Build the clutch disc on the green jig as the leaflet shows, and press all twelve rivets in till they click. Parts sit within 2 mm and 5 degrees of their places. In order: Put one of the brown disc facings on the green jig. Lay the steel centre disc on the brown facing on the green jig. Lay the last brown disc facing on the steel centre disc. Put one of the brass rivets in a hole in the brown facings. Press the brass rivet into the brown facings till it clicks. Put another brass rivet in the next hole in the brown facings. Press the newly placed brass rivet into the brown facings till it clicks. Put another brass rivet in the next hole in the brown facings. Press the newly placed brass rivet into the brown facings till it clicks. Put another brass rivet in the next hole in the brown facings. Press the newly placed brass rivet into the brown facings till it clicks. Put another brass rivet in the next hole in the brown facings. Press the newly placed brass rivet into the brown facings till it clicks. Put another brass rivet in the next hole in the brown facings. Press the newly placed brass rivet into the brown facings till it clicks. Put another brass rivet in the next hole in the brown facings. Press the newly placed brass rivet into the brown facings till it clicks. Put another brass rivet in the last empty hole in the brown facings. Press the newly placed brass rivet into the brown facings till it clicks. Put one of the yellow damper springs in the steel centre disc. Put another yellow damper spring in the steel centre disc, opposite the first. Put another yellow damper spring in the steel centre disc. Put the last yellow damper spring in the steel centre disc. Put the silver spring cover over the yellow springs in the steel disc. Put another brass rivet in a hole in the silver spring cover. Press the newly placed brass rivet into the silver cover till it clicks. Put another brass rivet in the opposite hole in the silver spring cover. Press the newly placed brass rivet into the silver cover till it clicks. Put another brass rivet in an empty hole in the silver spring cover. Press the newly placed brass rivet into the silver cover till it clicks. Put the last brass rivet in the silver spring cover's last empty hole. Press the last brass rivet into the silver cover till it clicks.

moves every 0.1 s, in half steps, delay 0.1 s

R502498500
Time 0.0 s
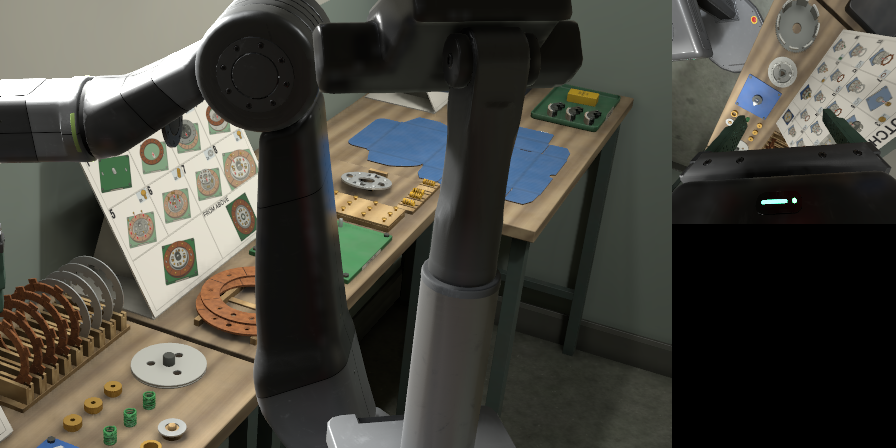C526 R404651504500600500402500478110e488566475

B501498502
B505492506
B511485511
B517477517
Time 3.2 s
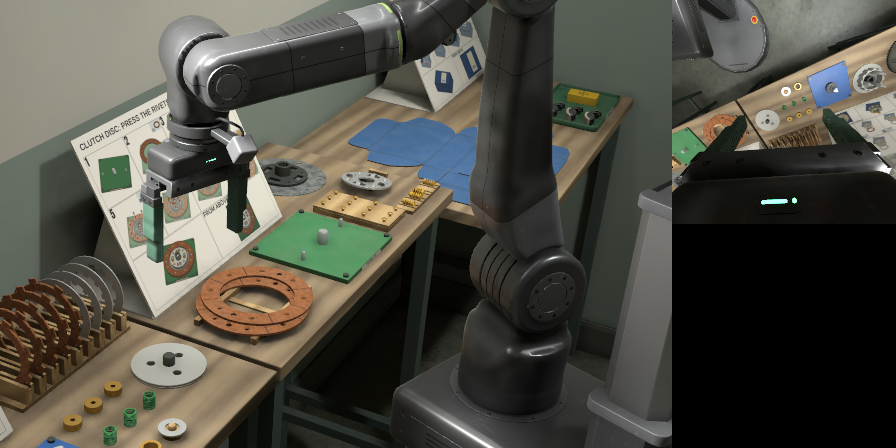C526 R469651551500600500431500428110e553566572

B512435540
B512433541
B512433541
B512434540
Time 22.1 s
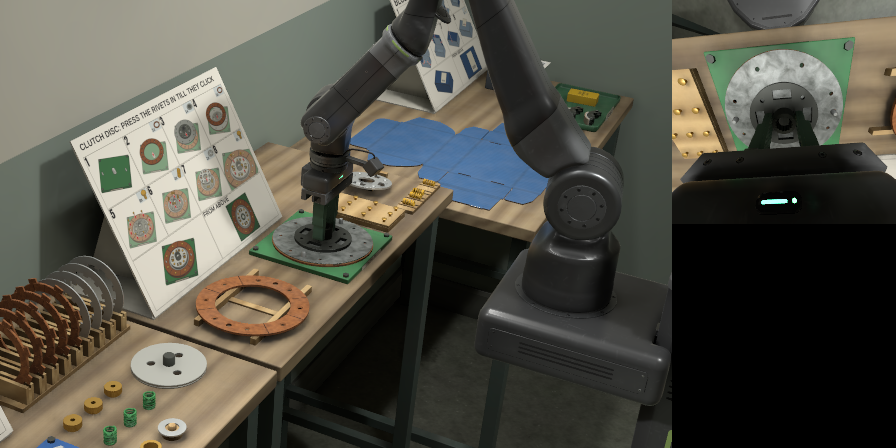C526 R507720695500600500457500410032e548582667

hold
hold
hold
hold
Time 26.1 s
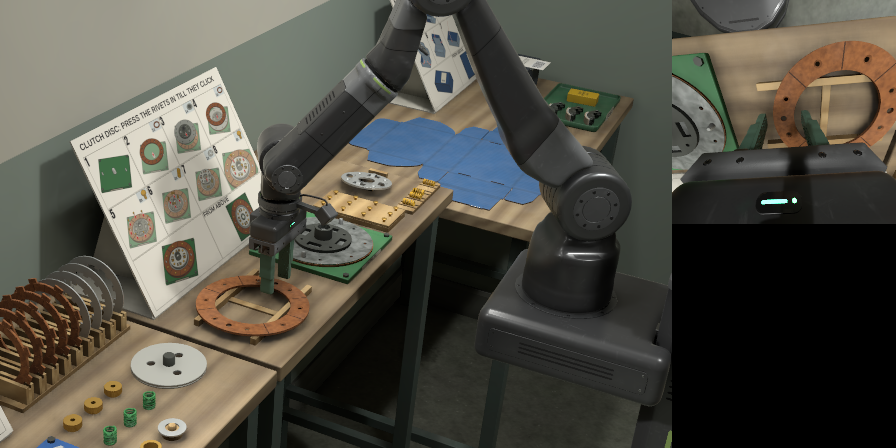C526 R488723653500600500457500410049e539588643

R502500502500500500460
R502500502500500500460
R502498502500500500460
hold
hold
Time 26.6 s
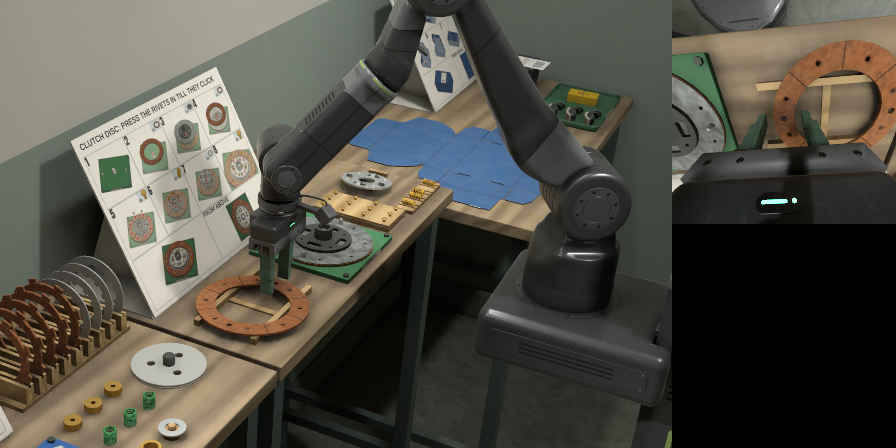C526 R488723653500600500457500410049e539588643

R504498500500500502468
hold
hold
R502492500500500500500
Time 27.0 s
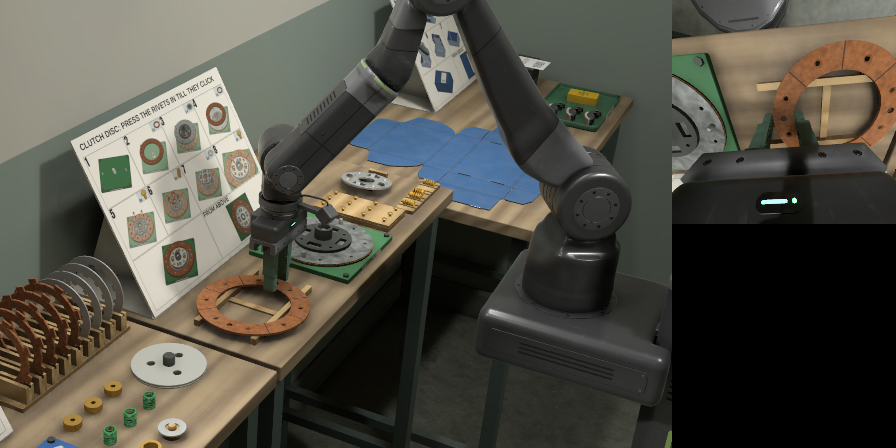C526 R488723653500600500457500410031e539587643

R502480502
R507462513
R519448535
R531454560
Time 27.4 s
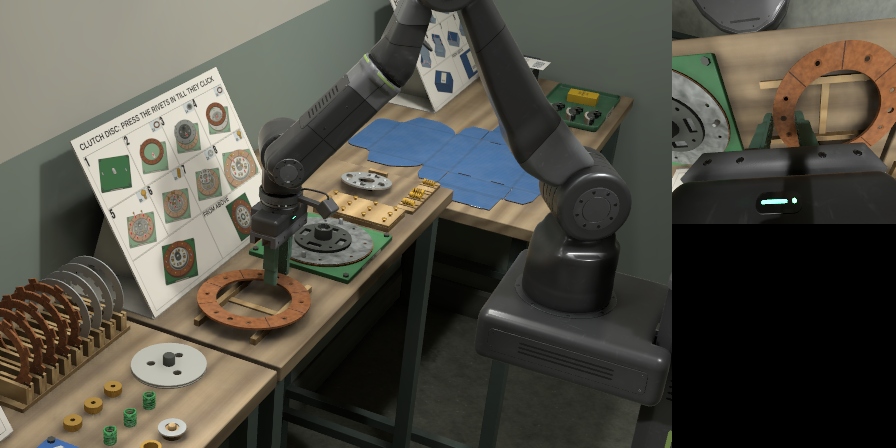C526 R489719654500600500457500410031e542585644

R540474581
R543492593
R546498595
R546498595
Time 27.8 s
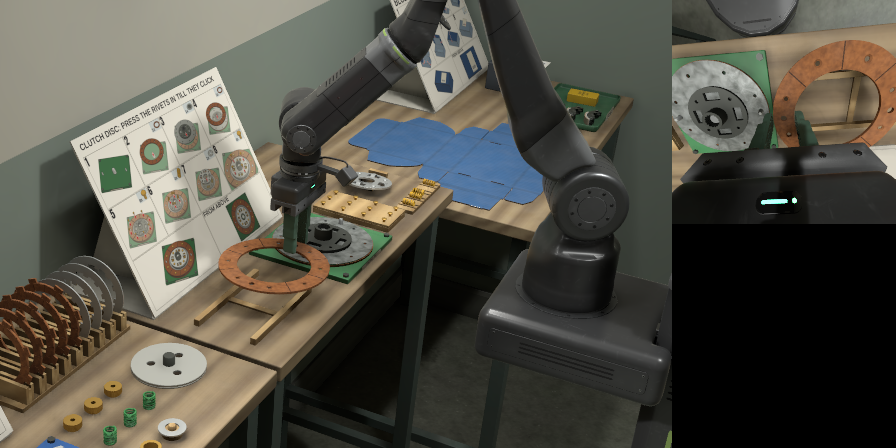C526 R496713671500600500457500410031e549580653

R548498595
R548500595
R546500595
R543502593
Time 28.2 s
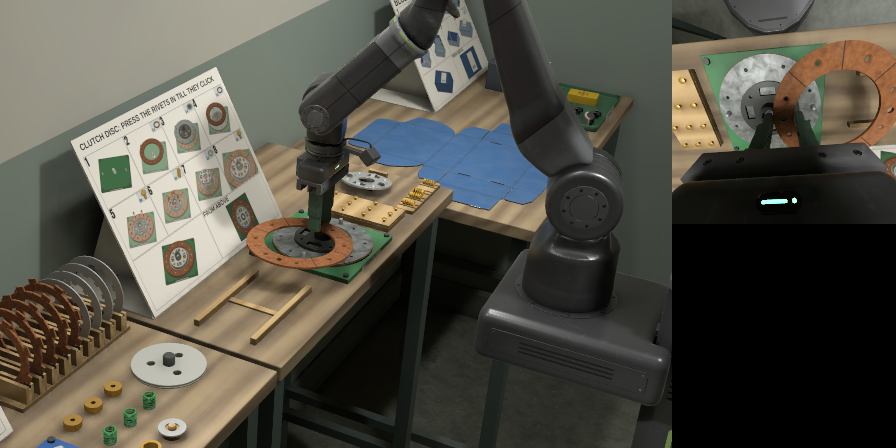C526 R506713692500600500457500410031e553579664

R541506587
R531514566
R519524535
R509522513
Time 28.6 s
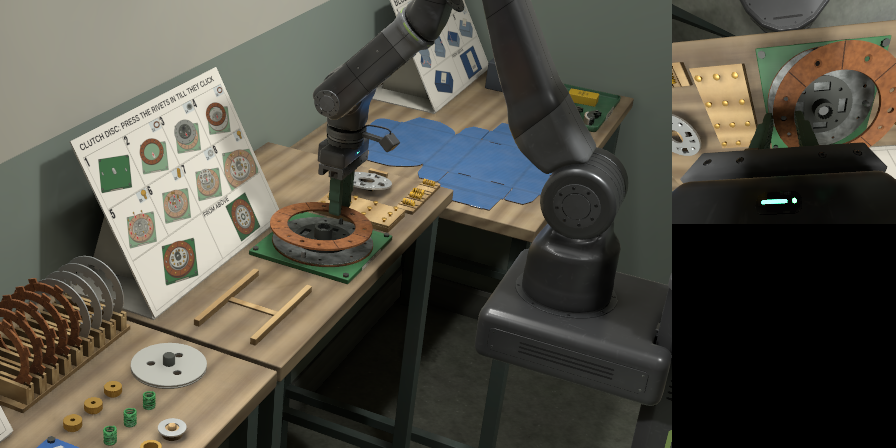C526 R515715710500600500457499410031e554580675

hold
hold
hold
R500500498
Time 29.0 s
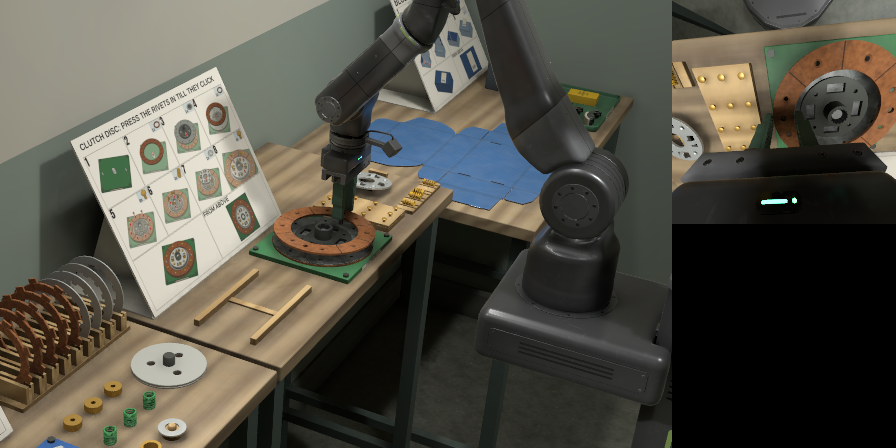C526 R516718712500600500457500410031e552582677

hold
hold
hold
hold
hold
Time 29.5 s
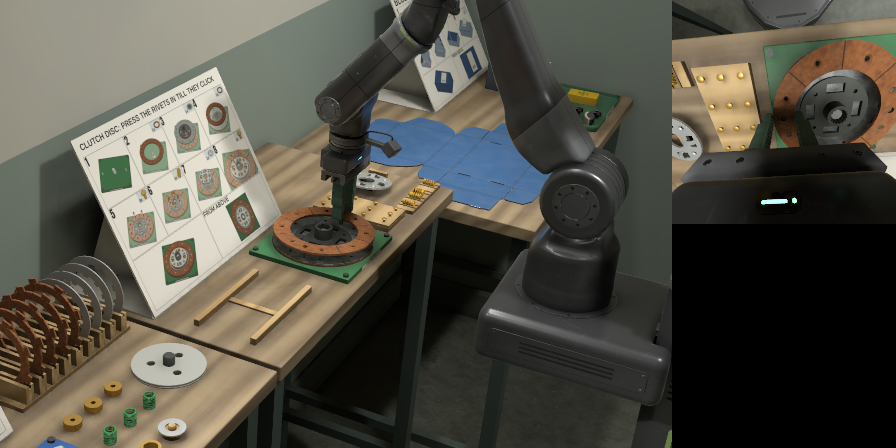C526 R515718712500600500457500410031e552582677

hold
R500498498
hold
R502498498
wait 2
R500502498
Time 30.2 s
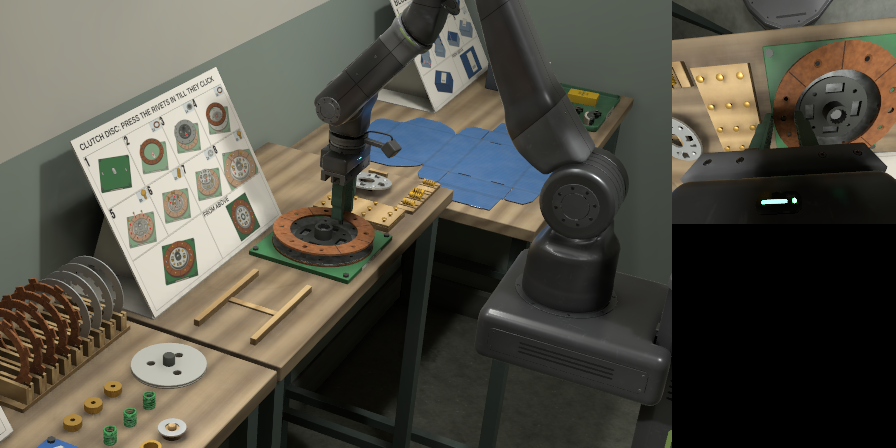C526 R515718712500600500457500410031e552582676

R500504498
R502506498
R502508498502500500500
R502508500504500498500
